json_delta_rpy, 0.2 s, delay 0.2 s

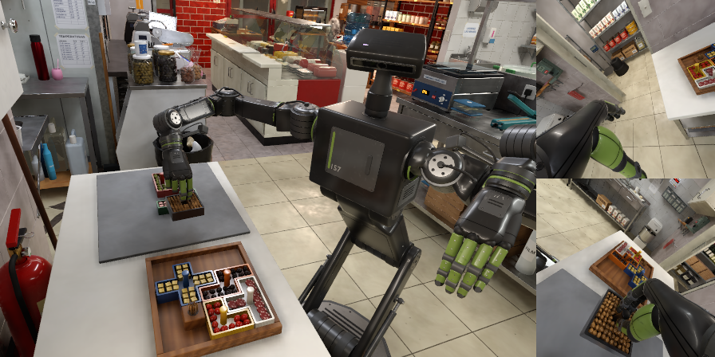R 415 -350 135, 0 0 -100, 34 94 0, 5, tips 15 33 124, 24 54 125, 6 54 125, -10 42 56, -22 41 51. L 344 362 305, 0 0 -100, -100 0 0, 96, tips 15 12 123, 21 -106 124, 4 -106 125, -13 -107 122, -28 -104 102. Base. Camera 909 440 684, -65 -60 -46, -70 71 7

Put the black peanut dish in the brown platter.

{"right": {"position": {"x": 0.8, "y": 0.6, "z": -0.6}, "grip": 0.00}}
